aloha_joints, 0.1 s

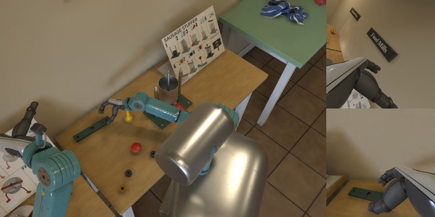R joints 24 23 -7 90 33 -49 53, 616 -256 861, 36 64 -68, 85 -52 -3, 60, tips 15 9 125, 23 84 126, 6 85 126. L joints 100 21 -25 106 36 -101 123, 541 132 1467, 64 -76 -11, -75 -65 14, 96, tips 15 12 123, 21 -106 124, 4 -106 125. Torso joints 303. Base. Camera 44 336 2048, 23 -52 -82, -92 -40 0
[1.741, 0.364, -0.430, 1.854, 0.632, -1.766, 2.146, 1.00, 0.015, 0.012, 0.123, 0.021, -0.106, 0.124, 0.004, -0.106, 0.125, 0.425, 0.394, -0.115, 1.571, 0.570, -0.854, 0.921, 0.63, 0.015, 0.009, 0.125, 0.023, 0.084, 0.126, 0.006, 0.085, 0.126, 0.303, 0.000, 0.000, 0.000]

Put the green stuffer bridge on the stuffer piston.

[1.740, 0.365, -0.430, 1.854, 0.633, -1.765, 2.146, 1.00, 0.015, 0.012, 0.123, 0.021, -0.106, 0.124, 0.004, -0.106, 0.125, 0.507, 0.382, -0.172, 1.359, 0.651, -0.722, 0.785, 0.63, 0.015, 0.009, 0.125, 0.023, 0.084, 0.126, 0.006, 0.085, 0.126, 0.303, 0.000, 0.000, 0.000]
